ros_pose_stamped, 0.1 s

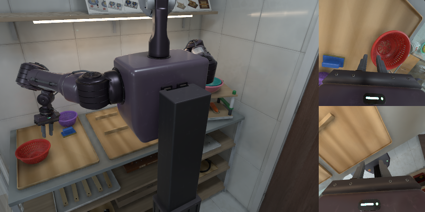R 339 -123 162, 0 -1 -100, -45 -89 0, 42. L 560 401 117, -7 18 -98, -38 91 19, 26. Base. Camera -561 362 823, 76 -45 -48, -50 -87 2
right_pose: {position: {x: 0.3392, y: -0.1226, z: 0.1621}, orientation: {x: 0.973, y: -0.231, z: 0.003, w: 0.002}}
right_gripper: {position: 0.0420}
left_pose: {position: {x: 0.5604, y: 0.4005, z: 0.1167}, orientation: {x: 0.194, y: -0.976, z: -0.094, w: 0.019}}
left_gripper: {position: 0.0261}
base: {forward: 0.0000, left: 0.0000, turn_left: 0.000}

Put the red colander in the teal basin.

right_pose: {position: {x: 0.3393, y: -0.1224, z: 0.1622}, orientation: {x: 0.973, y: -0.231, z: 0.003, w: 0.002}}
left_pose: {position: {x: 0.5583, y: 0.4031, z: 0.0955}, orientation: {x: 0.199, y: -0.975, z: -0.096, w: 0.017}}
base: {forward: 0.0000, left: -0.0001, turn_left: 0.000}
